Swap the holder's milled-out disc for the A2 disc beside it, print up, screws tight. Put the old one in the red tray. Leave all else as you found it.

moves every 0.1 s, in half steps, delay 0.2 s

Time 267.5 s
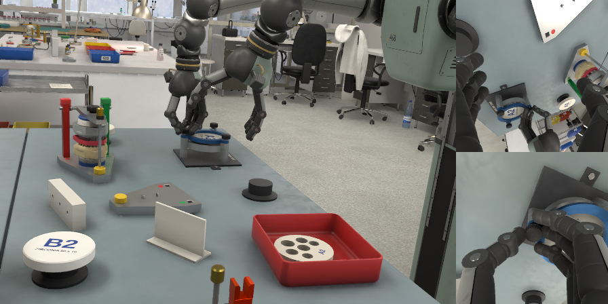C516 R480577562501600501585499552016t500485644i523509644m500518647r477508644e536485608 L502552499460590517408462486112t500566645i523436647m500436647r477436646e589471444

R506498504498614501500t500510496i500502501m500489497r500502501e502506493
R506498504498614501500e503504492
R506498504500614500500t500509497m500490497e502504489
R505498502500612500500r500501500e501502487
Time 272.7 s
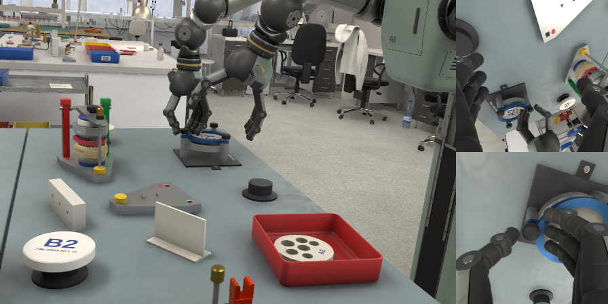C516 R481577562501600501554498584030t500475645i523522646m500523647r477523647e537477608 L502552499460590517408462486112t500566645i523436647m500436647r477436646e589472444

R501498504500386500500e500506496
R503498503500386500500e500504496
R503498501500386500500
R503498501500384500500
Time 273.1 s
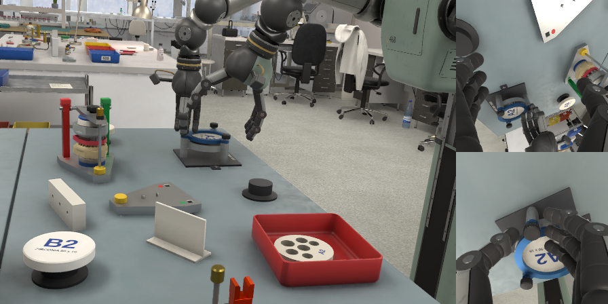C516 R481577562501600501483499598030t500475645i523522646m500523647r477523647e537477608 L502552499460590517408462486112t500566645i523436647m500436647r477436646e589472444

R505498502499386498500
R503496503499406498500
R503498503498452501500
hold
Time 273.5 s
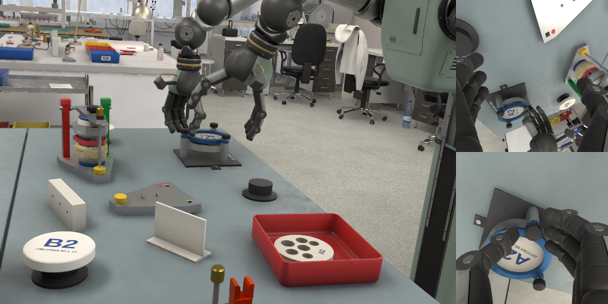C516 R481576562501600501417501555030t500475645i523522646m500523647r477523647e539472606 L502552499460590517408462486112t500566645i523436647m500436647r477436646e589472444

hold
hold
R501498504500502500500t500503500i500497500m500496500r500497500
R501500504500506500500t500507500i500494500m500494500r500494500
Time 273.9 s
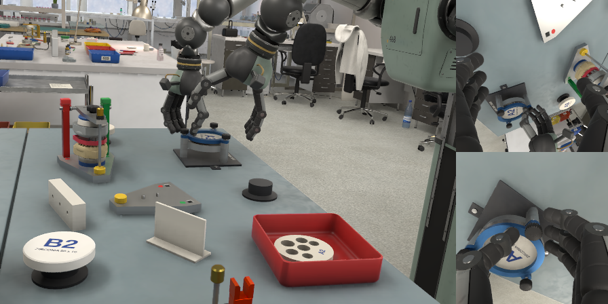C516 R481577562501600501414501550030t500475645i523522646m500523647r477523647e539471607 L502552499460590517408462486112t500566645i523436647m500436647r477436646e589472444

R501500504500512500500t500510500i500491500r500490500
R501500504501522502500t500505500i500495500m500494500r500495500
R501498504501546502500t500505500i500495500m500499500r500495500
R501498502500570500500t500506498i500498499m500496498r500498499e491534505
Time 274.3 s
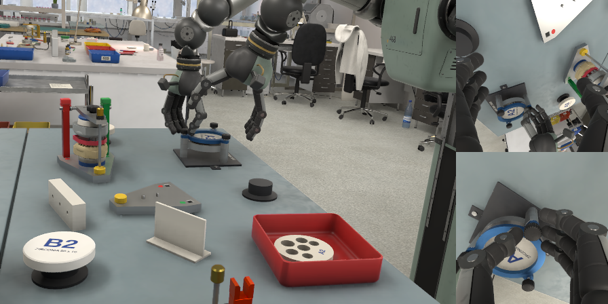C516 R481577562501600501419500558019t500482645i523515647m500518647r477515647e539472607 L502552499460590517408462486112t500566645i523436647m500436647r477436646e589472444

R501500502498592501500t500517493i500493497m500490496r500493497e487558505
R502500506500608500500t500525487i500489495m500484494r500488495
R503500507500612500500t500523488r500490496
R503498507500612500500t500522489i500493498m500483494
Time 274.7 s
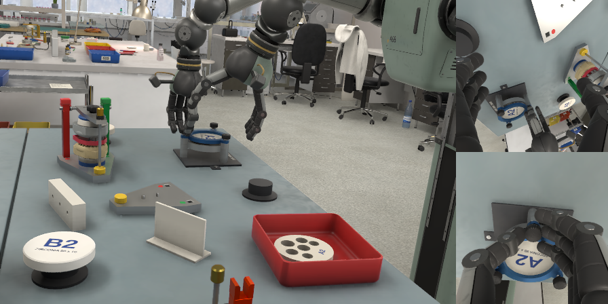C516 R481577561501600500472500596016t500485644i523509644m500518647r477509644e536480608 L502552499460590517408462486112t500566645i523436647m500436647r477436646e589472444

R504498509500614500500t500519491i500498500
R504498509500614500500t500518491
R505498509500614500500t500517493i500501501m500483495r500501501e499512492
R505498509500616500500t500516493i500502501m500484495r500502501e501502491
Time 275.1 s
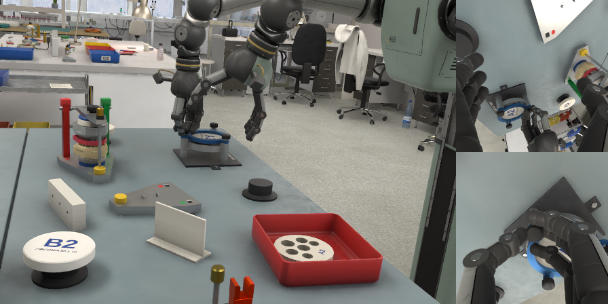C516 R480577561501600501553499585015t500486644i523503642m500519647r477503642e536486608 L502552499460590517408462486112t500566645i523436647m500436647r477436646e589472444

R507498506501614502500t500515493m500485495e501502491
R507498506501612502500t500514494i500502501m500486495r500502501e501506491
R507498506498614501500t500513494r500502501e500506496
R506498504498614501500i500502501m500487496e503506490
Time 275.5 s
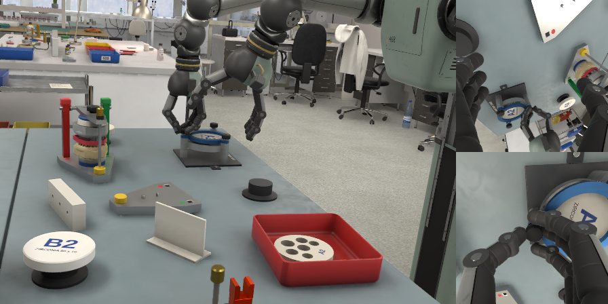C516 R480577562500600501599499515016t500485644i523505643m500518647r477505643e536485608 L502552499460590517408462486112t500566645i523436647m500436647r477436646e589472444

R506498504498616501500t500512495e505504490
R506498498498616501500e502504489
R503500497498612501500m500485495e502506489
R500498494499614503500e505504485
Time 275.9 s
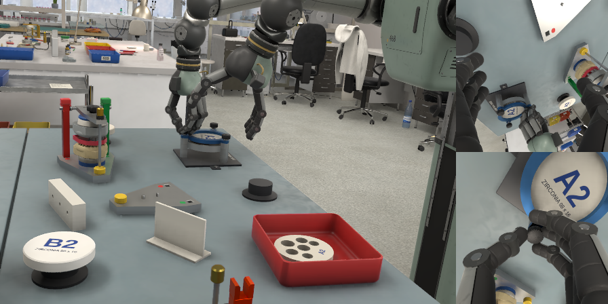C516 R481577563501600501576500435014t500487644i523506644m500519647r477506643e536485609 L502552500460590517408462486112t500566645i523436647m500436647r477436646e589472444

R499498496499614503500
R499498496499616503500t500510496m500486495e504508488
R501498497498614501500t500510496m500485495e504498488
R504498499498614501500e503500490
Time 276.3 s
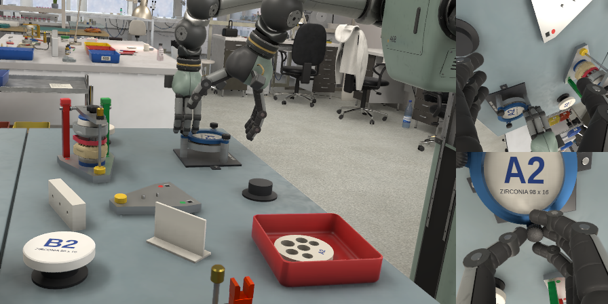C516 R481577562501600501501501400016t500486644i523506644m500519648r477506644e536486608 L502552499460590517408462486112t500566645i523436647m500436647r477436646e589472444

R507498497498614501500e500504494
R509498496498614501500e502506493
R509498495498614501500e505504490
R508498493498616501500i500503501m500488496r500501501e501506491
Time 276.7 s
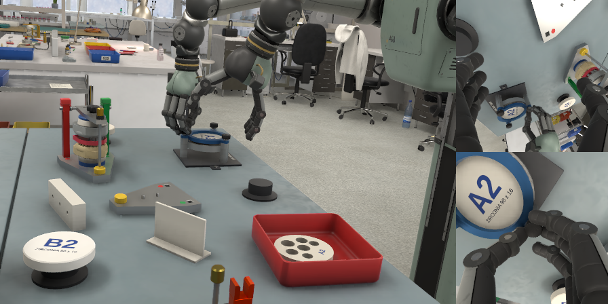C516 R480577563501600501425502434013t500486644i523505643m500517647r477506644e536486609 L502552499460590517408462486112t500566645i523436647m500436647r477436646e589472444

R503498492499614503500t500509497i500505502e500514489
R501498491499606503500t500508497i500507503
R499498492499566503500i500509503m500489496r500501500
R497498493498526501500t500508497m500490497
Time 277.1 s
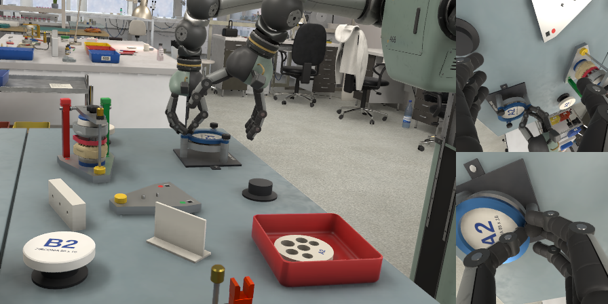C516 R481577563501600502401501511013t500485645i523503643m500516647r477507645e536488609 L502552499460590517408462486112t500566645i523436647m500436647r477436646e589472444

Ri500504501m500492497r500501500
Ri500499500
Rt500507497m500495498
R499498492499502503500t500502499i500499500m500498499
R499498492499504503500t500499500i500501500m500501500
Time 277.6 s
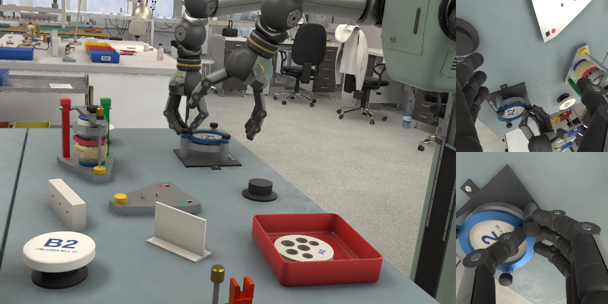C516 R481577563502600502403501523013t500484645i523509645m500515647r477508644e536489608 L502552499460590517408462486112t500566645i523436647m500436647r477436646e589472444

R499498492497504503500i500502500
R499498492496504501500m500501500r500501500
R501496497498502501500t500501499i500502500m500501500r500502500
R502494499501496502500t500499499i500504500m500503500r500504500
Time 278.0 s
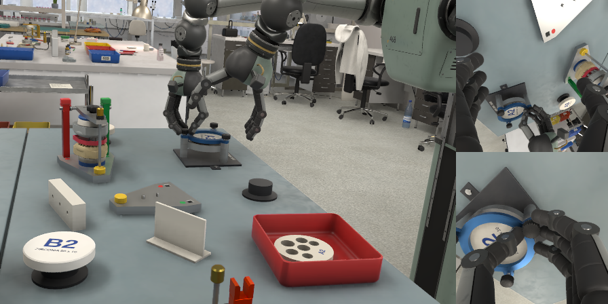C516 R481577562501600501404501526018t500481645i523509645m500517647r477508644e535489609 L502552499460590517408462486112t500566645i523436647m500436647r477436646e589472444

R500488500501476502500t500495499i500509501m500507500r500510501
R502484499498452501500t500492499i500512501m500508499r500513501e504478494
R503482501500422500500t500492500i500511502m500505500r500511502e504466494
R504480505500398500500t500496500i500507501r500508501e506464493
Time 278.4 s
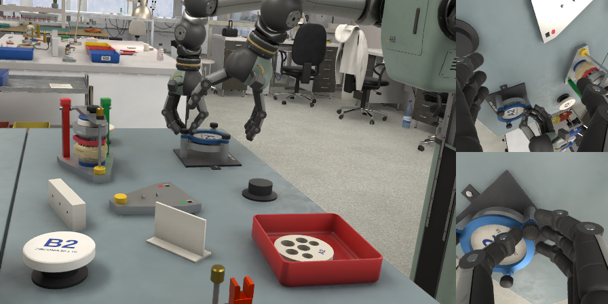C516 R480576562501600501401501516025t500478645i523515645m500521647r477514645e536486608 L502552499460590517408462486112t500566645i523436647m500436647r477436646e589472444

R505476502499388498500t500499500r500504501e505472492
R505476507500386500500t500501500
R508476510500388500500i500501500
R515478516500386500500
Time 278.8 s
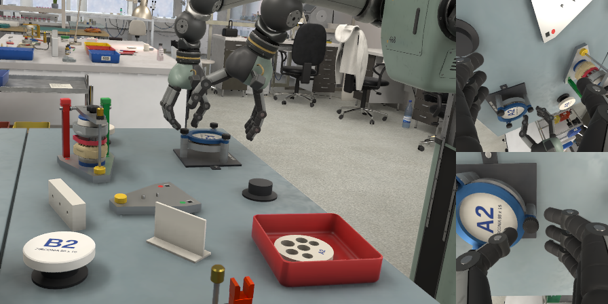C516 R480571562501600501417501444034t500473645i523524646m500525647r477524646e536478609 L502552499460590517408462486112t500566645i523436647m500436647r477436646e589472444

R523484521500386500500
R528492528502386499500e500476532
R529496530502388499500e497490536
R528500528499388498500e497492536
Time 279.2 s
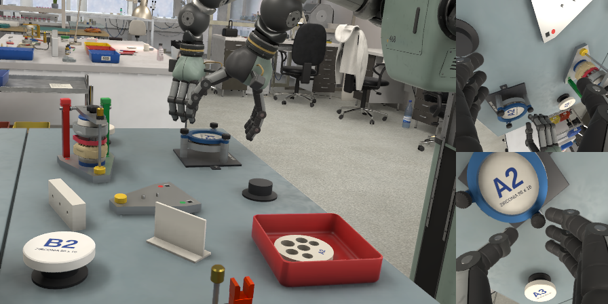C516 R483568566500600501489501401033t500474645i523524646m500525647r477524646e537469616 L502552499460590517408462486112t500566645i523436647m500436647r477436646e589472444

R528498528500386500500e500484532
R528498528500386500500e502484532
R529498530500388500500e502488532
R529498530500386500500e502488533
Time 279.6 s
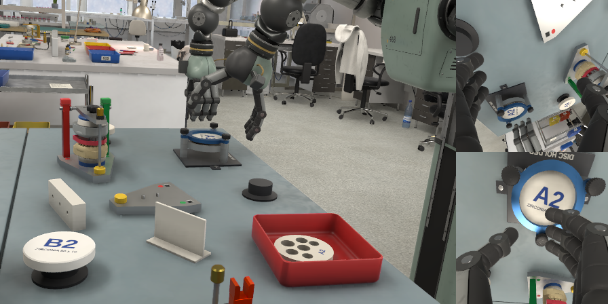C516 R489568571500600501567501426033t500474645i523524647m500524647r477524646e537465625 L502552499460590517408462486112t500566645i523436647m500436647r477436646e589472444

R528498528500388500500e503490529
R528500528500386500500e502492527
R525502527500386500500e501496525
R522506524500388500500e499504524
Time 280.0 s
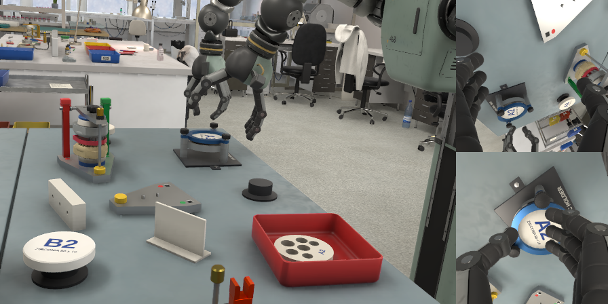C516 R494568577500600501600500503033t500474645i523524647m500524647r477524646e537462633 L502552499460590517408462486112t500566645i523436647m500436647r477436646e589472444

R518514519500386500500e499506513
R513518512500386500500e496512506
R507518506501388502500e494518500
R503518503501386502500e495512493
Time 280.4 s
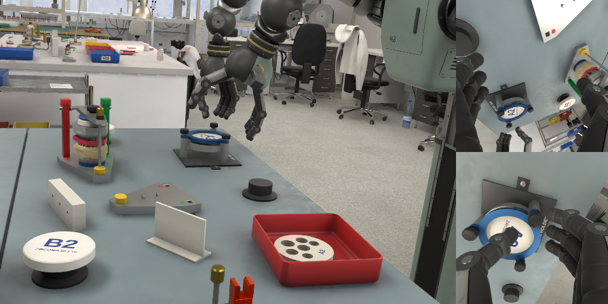C516 R498570582501600501563499577033t500474645i523524647m500524647r477524646e537463638 L502552499460590517408462486112t500566645i523436647m500436647r477436646e589472444

R503516501500386500500e495512493
R503512501500386500500e494516496
R501508504500388500500e497508493
R501506504500392500500e501494487
